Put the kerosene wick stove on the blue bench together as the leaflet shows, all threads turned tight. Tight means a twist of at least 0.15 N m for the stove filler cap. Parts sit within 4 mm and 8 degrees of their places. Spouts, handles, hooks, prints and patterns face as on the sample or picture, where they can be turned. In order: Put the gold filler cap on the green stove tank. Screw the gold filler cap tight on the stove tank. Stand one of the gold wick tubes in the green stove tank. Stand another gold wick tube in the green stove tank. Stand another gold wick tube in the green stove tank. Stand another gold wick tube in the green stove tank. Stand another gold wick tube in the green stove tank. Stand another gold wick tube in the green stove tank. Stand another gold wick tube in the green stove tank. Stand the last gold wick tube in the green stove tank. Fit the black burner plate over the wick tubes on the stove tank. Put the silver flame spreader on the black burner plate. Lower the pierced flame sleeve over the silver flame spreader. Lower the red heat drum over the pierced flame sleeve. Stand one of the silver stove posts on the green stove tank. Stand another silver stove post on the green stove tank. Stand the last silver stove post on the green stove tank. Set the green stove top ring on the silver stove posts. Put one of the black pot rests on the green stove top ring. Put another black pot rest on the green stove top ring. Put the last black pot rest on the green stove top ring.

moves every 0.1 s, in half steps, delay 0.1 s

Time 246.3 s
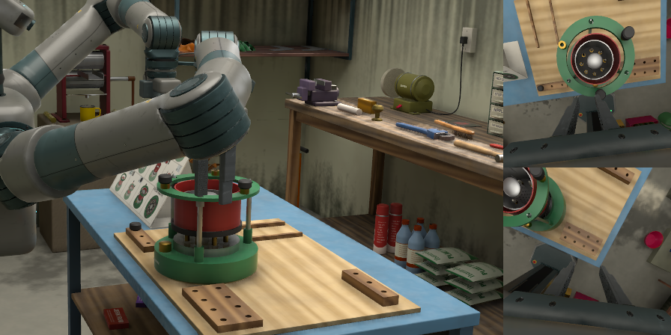C513 R485601611500600500566500425061e485548528 L450600691500600500541500409038e408523764

L456576604e442558584
L457582600e443566582
L457586598e443572576
L460590597e441578573
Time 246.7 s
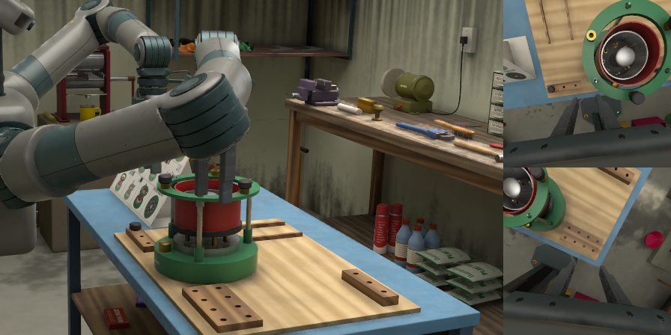C513 R485601611500600500566500425061e485548528 L444614708500600500541499409042e398534779

L461592593e441578567
L461594591e438578562
L462596589502500501500e435578557
L462596587e432580552
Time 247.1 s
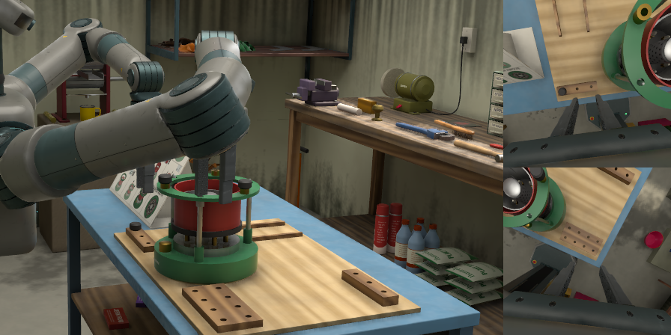C513 R485601611500600500566500425061e485548528 L437630724500600499541499409042e386547790

L464596588e432580546
L466594582e431574540
L469580570
L475562553
